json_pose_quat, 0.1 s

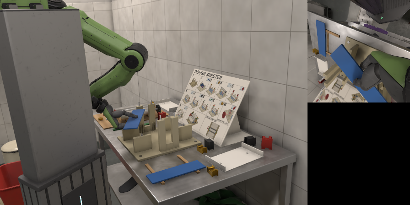R -110 -372 132, -74 -67 -4, -8 14 -99, 0, tips 16 37 124, 22 54 126, 3 51 125, -13 49 122. Base. Camera -856 478 533, 58 -77 -28, -81 -58 -6
{"arm": {"position": [-0.110, -0.372, 0.132], "rotation": [0.330, -0.238, -0.681, 0.609], "gripper": 0.000, "thumb": [0.016, 0.037, 0.124], "index": [0.022, 0.054, 0.126], "middle": [0.003, 0.051, 0.125], "ring": [-0.013, 0.049, 0.122]}, "base": [0.000, 0.000, 0.000]}

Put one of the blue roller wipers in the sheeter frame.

{"arm": {"position": [-0.110, -0.374, 0.146], "rotation": [0.331, -0.239, -0.682, 0.607], "thumb": [0.017, 0.058, 0.115], "index": [0.019, 0.040, 0.120], "middle": [0.004, 0.046, 0.122], "ring": [-0.012, 0.047, 0.121]}}
